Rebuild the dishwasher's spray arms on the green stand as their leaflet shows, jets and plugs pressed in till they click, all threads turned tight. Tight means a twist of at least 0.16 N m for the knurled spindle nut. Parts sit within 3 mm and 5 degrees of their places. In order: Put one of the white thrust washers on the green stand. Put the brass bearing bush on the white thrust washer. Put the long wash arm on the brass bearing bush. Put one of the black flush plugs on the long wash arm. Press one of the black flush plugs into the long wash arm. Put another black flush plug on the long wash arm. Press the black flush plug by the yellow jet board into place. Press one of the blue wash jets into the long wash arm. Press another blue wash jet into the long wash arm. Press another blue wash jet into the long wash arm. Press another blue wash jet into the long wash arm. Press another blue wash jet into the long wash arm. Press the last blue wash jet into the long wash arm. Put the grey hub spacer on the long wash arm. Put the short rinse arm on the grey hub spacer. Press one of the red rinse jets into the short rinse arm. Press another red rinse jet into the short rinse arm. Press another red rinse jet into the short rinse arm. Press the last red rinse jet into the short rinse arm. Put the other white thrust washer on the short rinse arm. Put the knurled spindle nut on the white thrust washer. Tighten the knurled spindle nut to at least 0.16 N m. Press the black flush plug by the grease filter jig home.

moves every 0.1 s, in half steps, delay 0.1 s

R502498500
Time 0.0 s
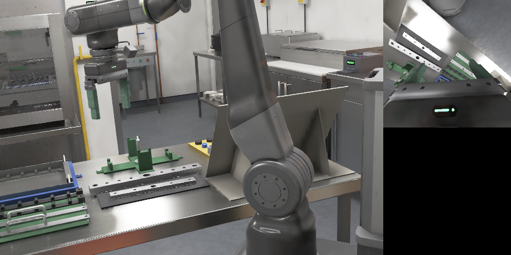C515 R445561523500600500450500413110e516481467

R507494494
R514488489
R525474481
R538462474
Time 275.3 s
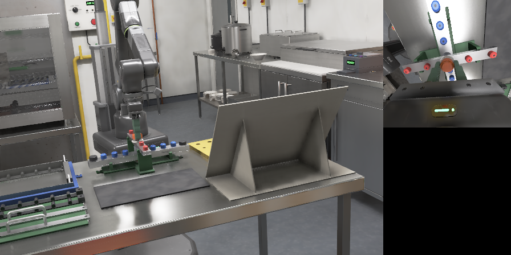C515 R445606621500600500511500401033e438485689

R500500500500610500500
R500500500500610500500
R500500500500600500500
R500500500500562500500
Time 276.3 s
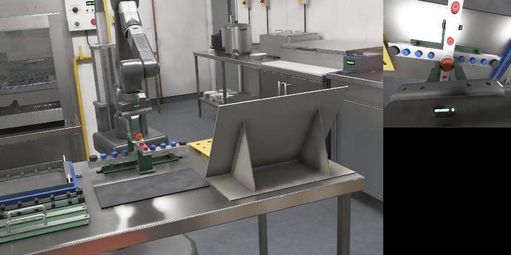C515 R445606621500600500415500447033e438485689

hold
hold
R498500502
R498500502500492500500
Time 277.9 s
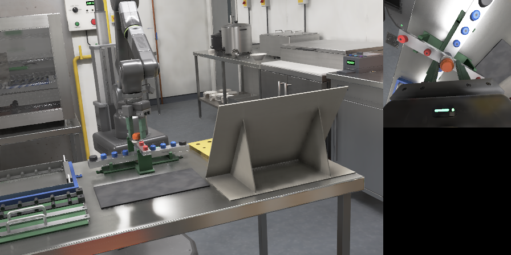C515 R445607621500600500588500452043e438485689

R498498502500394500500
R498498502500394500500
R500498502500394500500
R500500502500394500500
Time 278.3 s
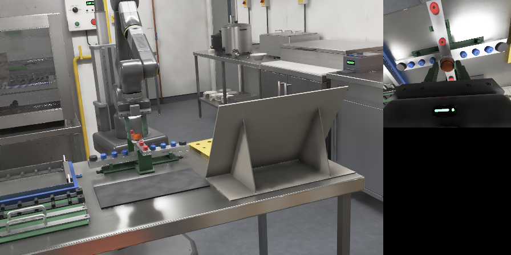C515 R445606621500600500595500531043e438485689

R500500502500394500500
R500500502500394500500
R500498502500394500500
R498498500500392500500
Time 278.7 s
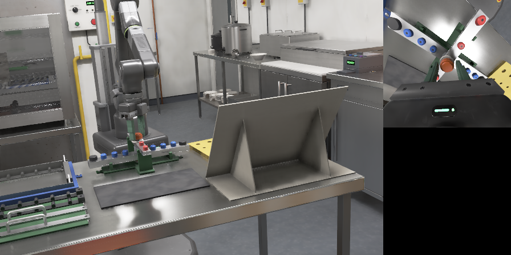C515 R445607621500600500543500590043e438485689

R498498500500392500500
R500500502500394500500
R500500502500394500500
R500498502500394500500
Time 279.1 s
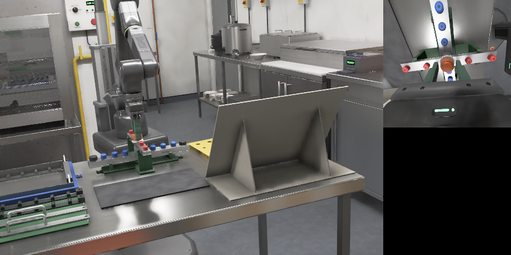C515 R445607621500600500463500593043e438485689

R500498502500394498500
R500498502500394498500
R498500500500394500500
R498500500500398500500
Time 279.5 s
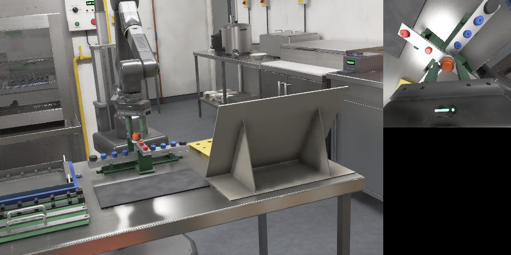C515 R445606621500600500407500537043e438485689

R500498502500424500500
R500496502498454500500
R500498502500478500500
hold
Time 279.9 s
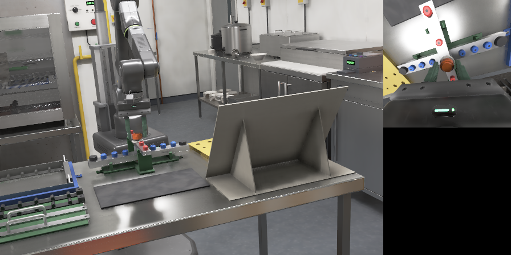C515 R445606621499600500401499487043e438485689

hold
R498498502498502500460
R498498502498502500460
R500498502500500498460
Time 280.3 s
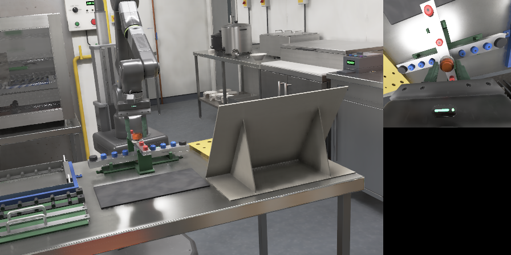C515 R445606621499600500401499487043e438485689

hold
R500500502500500500500
R498500502500500500490
R498500502500500500490
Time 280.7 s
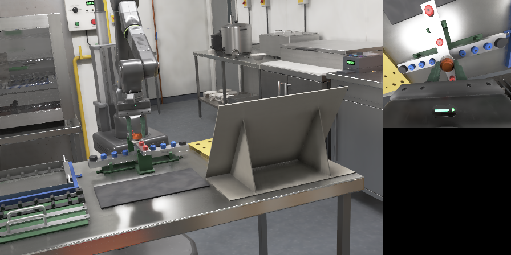C515 R445606621500600500401500487033e438485689

R498500502500500500490
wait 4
R498500502500544502500
R498500502500586502500
R498500502500600500500
R498500502500602500500
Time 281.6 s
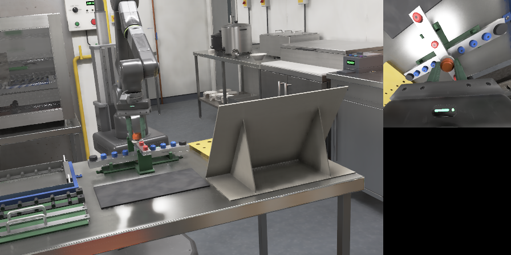C515 R445606621500600500402500519033e438485689

R498500502500602500500
R500500502500602500500
R500500502500602502500
R500500502500602500500
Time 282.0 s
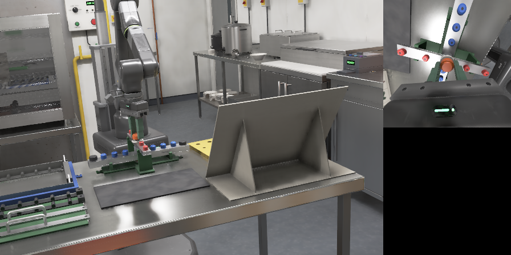C515 R445606621500600500444500583033e438485689

R500500502500602500500
R500500500500602500500
R500500500500602500500
R500500500500602500500
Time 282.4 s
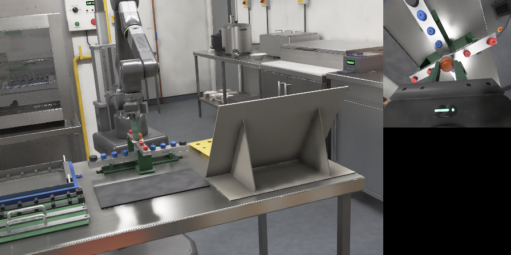C515 R445606621500600500518500598033e438485689

R500500500500602500500
R500500500500602500500
R500498500500602500500
R500498500500602500500
